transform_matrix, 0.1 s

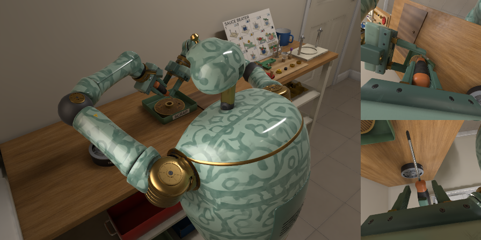R 504 -111 215, 1 75 -66, -100 0 -1, 55. L 503 -82 235, 1 -63 -78, -14 77 -62, 29. Base. Camera -285 505 797, 61 -52 -59, -68 -73 -6
right matrix: 0.002 -1.000 0.008 0.504 -0.656 0.005 0.755 -0.111 -0.755 -0.007 -0.656 0.215; gripper: 0.055
left matrix: -0.991 -0.135 0.007 0.503 -0.110 0.773 -0.625 -0.082 0.079 -0.620 -0.780 0.235; gripper: 0.029
base: 0.000 0.000 0.000

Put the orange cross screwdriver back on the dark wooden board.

right matrix: 0.003 -1.000 0.009 0.504 -0.656 0.005 0.755 -0.105 -0.755 -0.008 -0.656 0.210
left matrix: -0.991 -0.135 0.007 0.502 -0.109 0.772 -0.627 -0.082 0.079 -0.622 -0.779 0.235; gripper: 0.000
